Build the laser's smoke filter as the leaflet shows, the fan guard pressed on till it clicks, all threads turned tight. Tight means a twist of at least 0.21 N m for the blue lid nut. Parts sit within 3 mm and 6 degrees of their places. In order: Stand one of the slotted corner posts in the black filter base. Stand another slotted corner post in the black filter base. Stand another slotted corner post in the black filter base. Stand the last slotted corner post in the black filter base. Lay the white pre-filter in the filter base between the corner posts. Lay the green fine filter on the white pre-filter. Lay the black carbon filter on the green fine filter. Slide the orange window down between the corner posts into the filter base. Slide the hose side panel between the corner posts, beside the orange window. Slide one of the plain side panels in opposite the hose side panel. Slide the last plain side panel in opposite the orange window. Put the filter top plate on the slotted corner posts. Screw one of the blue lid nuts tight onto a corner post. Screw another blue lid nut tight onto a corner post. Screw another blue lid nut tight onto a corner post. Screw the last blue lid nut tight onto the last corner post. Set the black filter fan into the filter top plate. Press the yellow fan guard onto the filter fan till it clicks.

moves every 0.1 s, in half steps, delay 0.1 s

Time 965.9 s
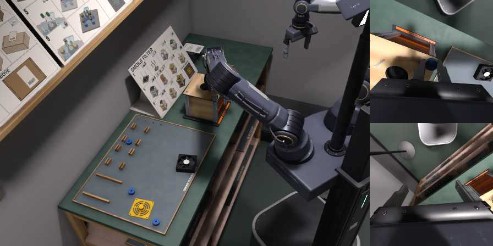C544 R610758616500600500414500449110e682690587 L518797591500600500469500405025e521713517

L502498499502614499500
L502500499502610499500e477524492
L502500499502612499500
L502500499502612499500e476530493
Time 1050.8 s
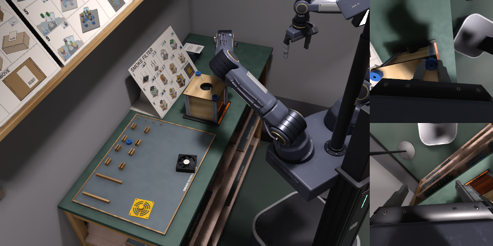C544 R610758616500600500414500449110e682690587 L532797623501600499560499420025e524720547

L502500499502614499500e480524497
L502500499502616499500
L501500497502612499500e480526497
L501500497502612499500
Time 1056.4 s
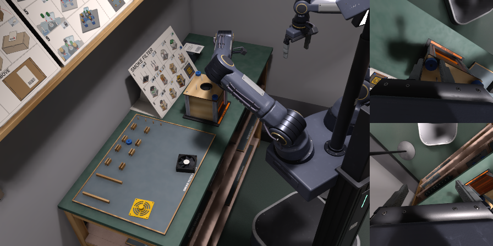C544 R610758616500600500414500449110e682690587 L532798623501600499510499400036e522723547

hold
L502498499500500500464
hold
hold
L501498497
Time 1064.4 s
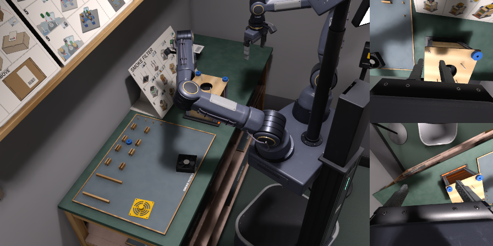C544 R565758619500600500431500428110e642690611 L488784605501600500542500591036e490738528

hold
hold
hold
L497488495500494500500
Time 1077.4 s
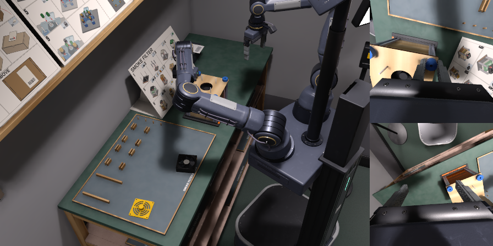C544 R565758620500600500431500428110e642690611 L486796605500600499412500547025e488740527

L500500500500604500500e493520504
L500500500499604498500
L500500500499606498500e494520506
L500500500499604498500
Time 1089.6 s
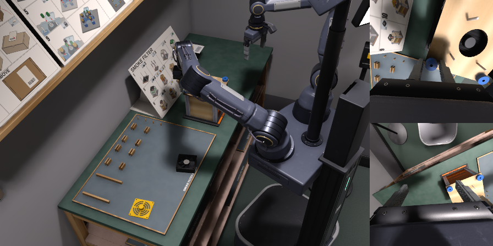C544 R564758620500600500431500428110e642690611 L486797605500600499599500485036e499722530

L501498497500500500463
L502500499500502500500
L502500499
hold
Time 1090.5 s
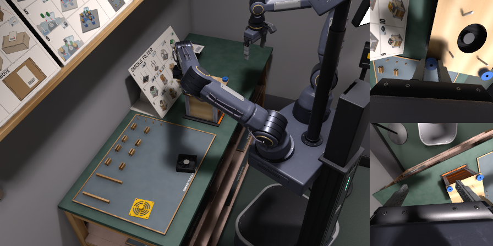C544 R564758620500600500431500428110e642690611 L486797605499600499589500455026e497724529

L502498499499614498500
L502498499499614498500e484524495
L502498499499614498500
L502498499499612498500e484526500
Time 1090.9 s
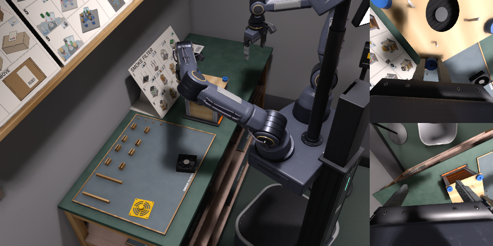C544 R564758620500600500431500428110e642690611 L486797605499600500529500404026e494728528

L502498499499614498500
L502498499497614499500e487526500
L502498499497616499500
L502498499497616499500e488526504
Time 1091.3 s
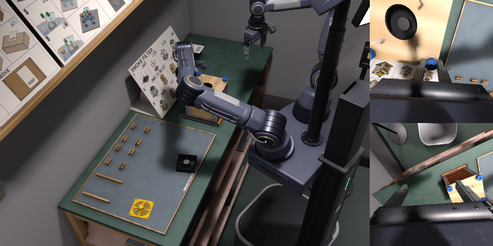C544 R564758620500600500431500428110e642690611 L486797605499600500440500420026e492733527

L502498499497614499500
L502498499497614499500e490524503
L502500499499616498500
L502498499500612500500e490522503
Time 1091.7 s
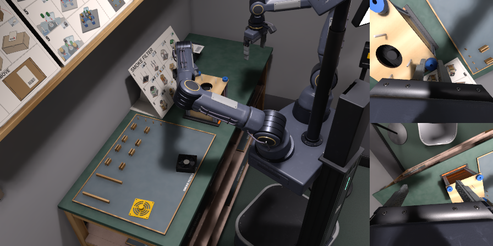C544 R564758620500600500431500428110e642690611 L486797605500600499402499479026e490737527

L502498499500614500500
L502498499499616498500e492522502
L502498499499612498500
L502498499499614498500e493522504
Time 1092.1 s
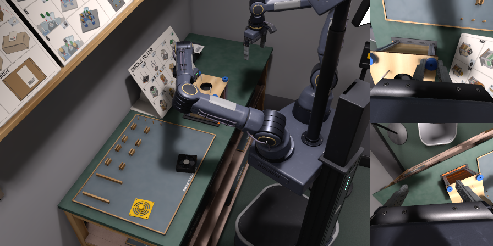C544 R564758620500600500431500428110e642690611 L486797605499600500424500566026e488741527

L502500499499614498500
L502498499497614499500e494520506
L502498499497612499500
L502498499497614499500e495520507
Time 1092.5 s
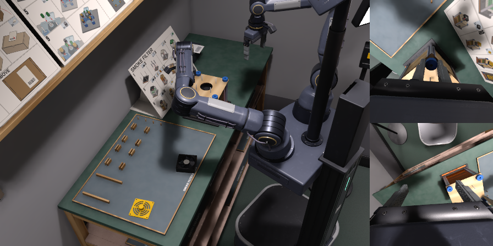C544 R564758620500600500431500428110e642690611 L486797605499600500487500599026e487745527

L502498499497614499500
L502500499497612499500e497516506
L502500499497612499500
L502498499497614499500e498516508
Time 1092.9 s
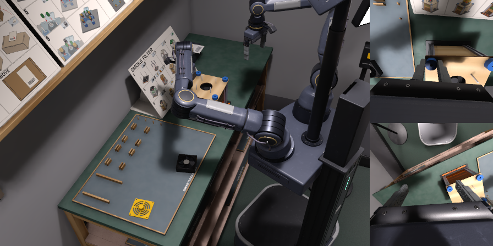C544 R564758620500600500431500428110e642689611 L486797605500600500563500577026e486748527

L502498499498608501510
L502498499500568500500
hold
hold
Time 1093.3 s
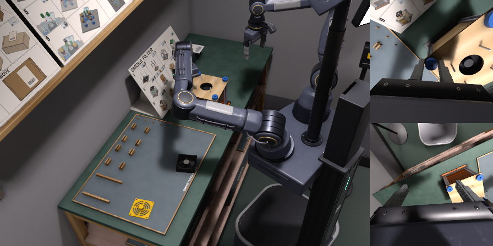C544 R564758620500600500431500428110e642690611 L486797605500600499593500536036e486749528

L502500499498492501500
L502500499500454500500e501498502
L502498499501412502500e502494499
L501498497501392502500
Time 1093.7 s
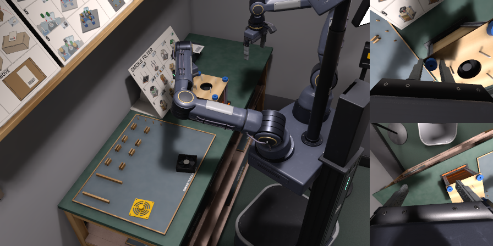C544 R564759620500600500431500428110e642690611 L486797605500600499577501564036e486749528

L502498499501388502500e503488501
L502498499501384502500
L504498498500384500500e504488503
L504498498500388500500
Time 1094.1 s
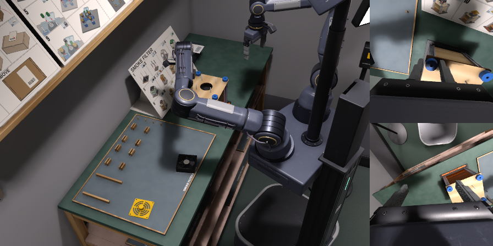C544 R564758620500600500431500428110e642690611 L486797605500600499505501600036e487745527

L502498499501388502500e504490503
L502498499501388502500
L502500499501388502500
L502498499501386502500e506482503
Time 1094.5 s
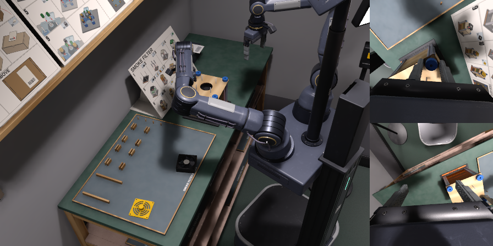C544 R564758620500600500431500428110e642690611 L486797605499600499431500572036e488742527

L502498499500388500500
L502498499500388500500e505486502
L502498499501384502500
L502498499501386502500e507484501
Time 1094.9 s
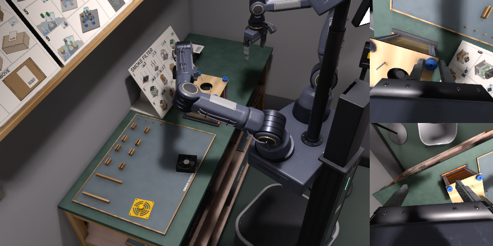C544 R564758620500600500431500428110e642690611 L486797605499600499400499499036e489738527

L502498499501386502500
L502498499500386500500e508484502
L502498499501386502500
L502498499501384502500e508482502
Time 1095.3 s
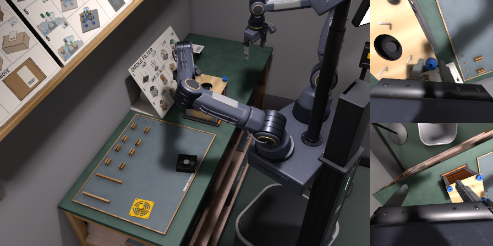C544 R564758620500600500431500428110e642690611 L486797605499600499433499426036e491734527

L502498499501388502500
L502498499503386501500e510482502
L502498499503388501500
L504498498501386502500e512482505
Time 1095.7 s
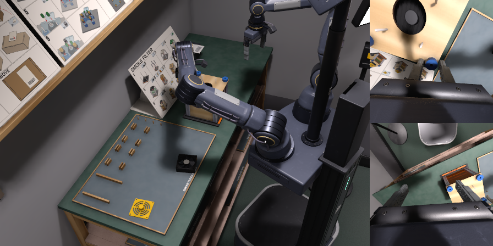C544 R564759620500600500431500428110e642690611 L486797605499600499509499400036e494729528

L504498498500386500500
L502498499500386500500
L502498499501388502500e513482507
L502498499501386502500
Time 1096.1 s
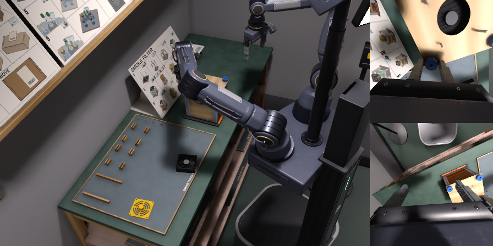C544 R564758620500600500431500428110e642690611 L486797605500600499579500439036e497725529

L502498499501394502500
L502498499501430502500
L502498499e500500500
L501500497500496500500
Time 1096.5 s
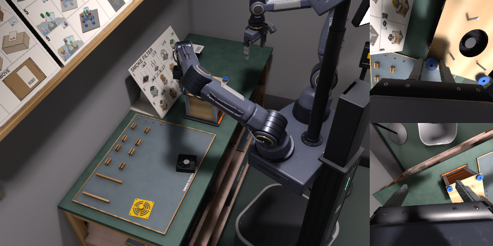C544 R565758620500600500431500428110e642690611 L486797605499600499599501485036e499722530

L501500497500500500464
hold
hold
hold
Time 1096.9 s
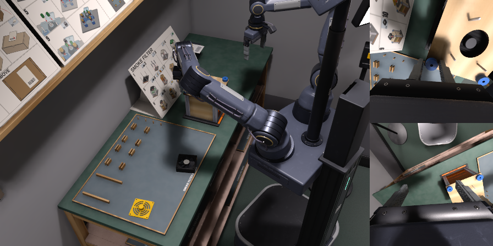C544 R564758620500600500431500428110e642690611 L486797605499600499599501485035e498723529

L502498499
hold
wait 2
L502498499500546500500
L502498499500592500500e486518496
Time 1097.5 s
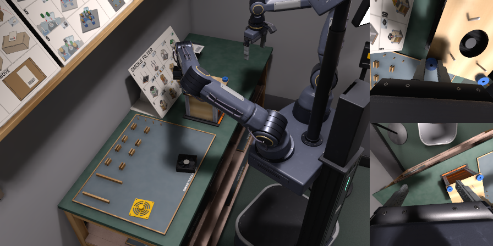C544 R565758620500600500431500428110e642690611 L486797605499600499598500483025e498723529

L502498499499614498500
L502498499499614498500e482526496
L502498499499612498500
L502498499499614498500
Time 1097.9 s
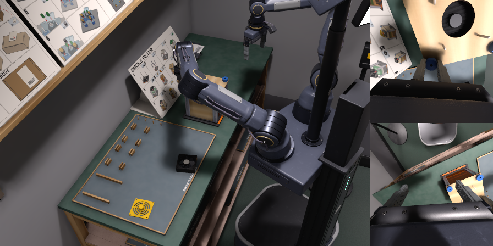C544 R564758620500600500431500428110e642690611 L486797605499600500556500417025e495727528

L502498499497614499500e487526500
L502498499497614499500
L502498499496614497500e486528503
L502498499497614499500
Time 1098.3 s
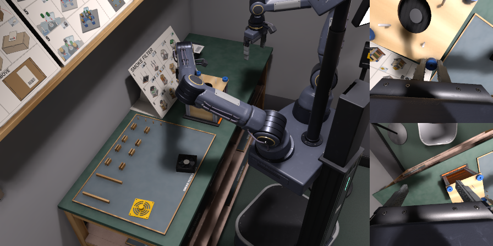C544 R564758620500600500431500428110e642690611 L486797605499600500477500403025e492732527

L502498499497614499500e488524504
L502498499497614499500
L502498499497612499500e491524505
L502498499497614499500
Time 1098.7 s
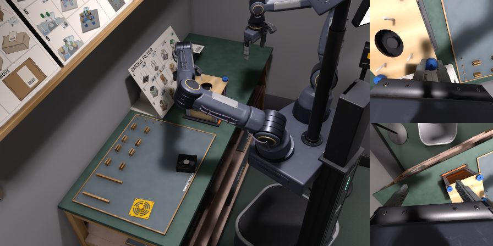C544 R564758620500600500431500428110e642690611 L486797605500600500413500451025e490736526

L502498499497614499500e491524505
L502498499498614501500
L502498499498612501500e492520506
L502498499498614501500
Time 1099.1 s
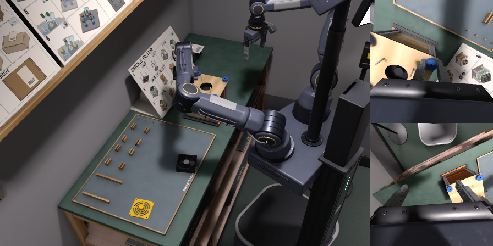C544 R564758620500600500431500428110e642690611 L486797605500600500404500530025e488741526

L502498499498614501500e494520506
L502498499497614499500
L502498499497616499500e495520507
L502498499497614499500
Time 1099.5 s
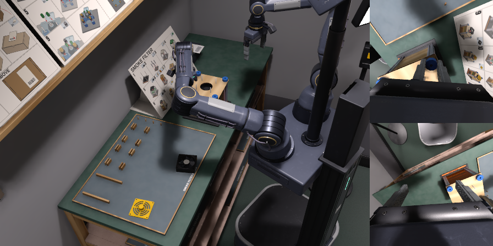C544 R564758620500600500431500428110e642690611 L486797605500600500457500590025e487744527

L502498499498614501500e496518505
L502498499498616501500
L502498499497614499500e497518506
L502498499497614499500
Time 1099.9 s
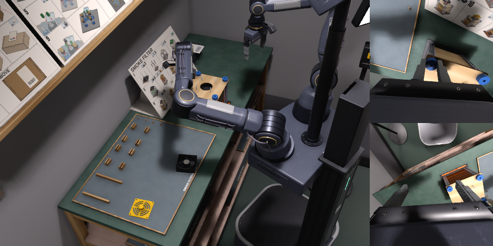C544 R564759620500600500431500428110e642690611 L486797605500600500538500593025e486748527

L502498499498612501500e498514508
L502498499498604501511
L502498499498568501500
L502498499498528501500
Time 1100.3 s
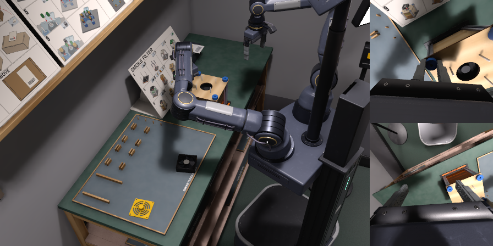C544 R564758620500600500431500428110e642690611 L486797605500600500591500541025e486750527

hold
L502498499498492501500
L501498497500456500500e500500500
L502498499501416502500
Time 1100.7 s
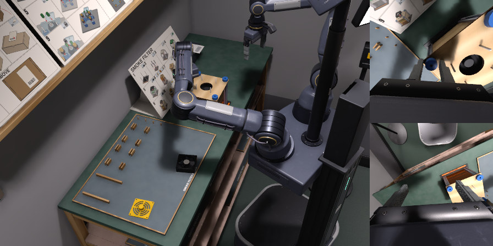C544 R564758620500600500431500428110e642690611 L486797605500600499591501541036e486749528

L502500499501396502500e503490501
L502498499500392500500
L502498499500392500500e503490501
L502498499501394502500
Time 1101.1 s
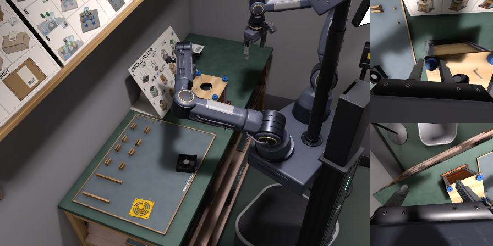C544 R564758620500600500431500428110e642690611 L485797605500600499531501595036e486747527

L504500498501390502500e503490501
L502498499501392502500
L502498499500392500500e504488500
L502496499500392500500
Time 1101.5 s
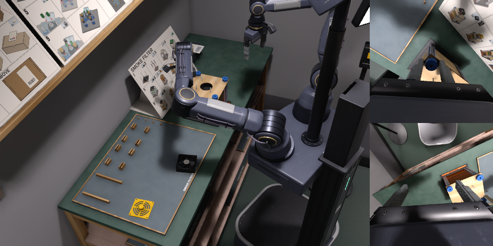C544 R564759620500600500431500428110e642690611 L486797605499600499463500593036e487744527

L502498499501392502500e504490503
L502498499501392502500
L504500498500392500500
L502498499500392500500e508480502
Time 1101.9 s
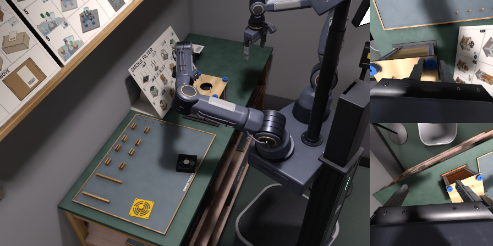C544 R564758620500600500431500428110e642690611 L486797605500600499405500530036e488740527

L502498499501392502500e505486502
L502498499501394502500
L504498498501392502500e507484501
L502498499500392500500
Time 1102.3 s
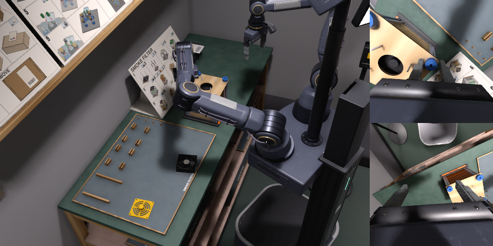C544 R564758620500600500431500428110e642690611 L486797605499600499407499464036e490736527

L502498499500390500500
L502498499501392502500e508482502
L502498499501392502500
L501500497501392502500
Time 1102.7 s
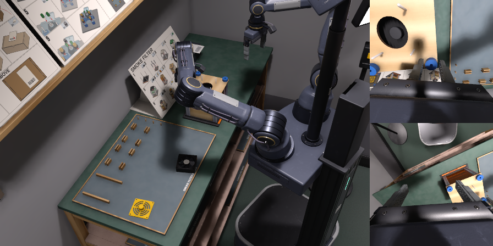C544 R564758620500600500431500428110e642689611 L486797605499600499461499408036e492732527

L502498499501392502500e511482503
L503496501501400502500
L502498499502436499500
L501498497502476499500
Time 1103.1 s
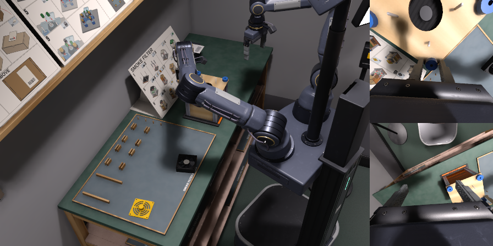C544 R564759620500600500431500428110e642690611 L486797605499600499532499405036e494728528

hold
L502498499500500500464
hold
hold
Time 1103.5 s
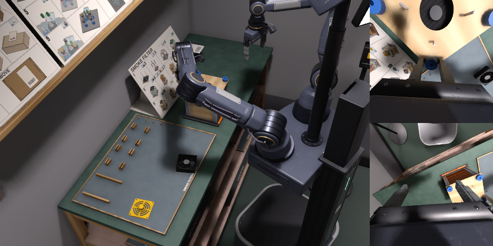C544 R564758620500600500431500428110e642690611 L486797605500600499537499407036e494728528

hold
hold
hold
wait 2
L502500499500546500500e493514499
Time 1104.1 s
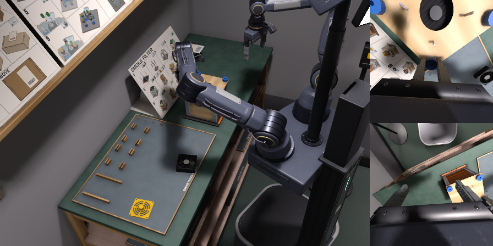C544 R564758620500600500431500428110e642690611 L486797605500600499537499407025e494728528

L502500499500592500500
L502500499500614500500e486526499
L502500499500616500500
L502500499499614498500e488524499
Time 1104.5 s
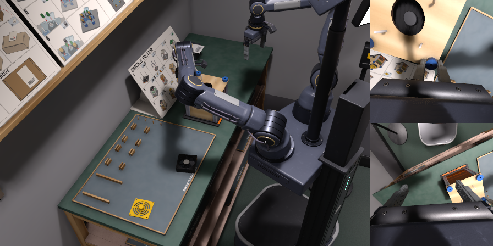C544 R564758620500600500431500428110e642690611 L486797605499600500465499406025e492732527

L502500499499614498500
L502500499499614498500e488526502
L502500499497616499500
L501500497497614499500e490526503
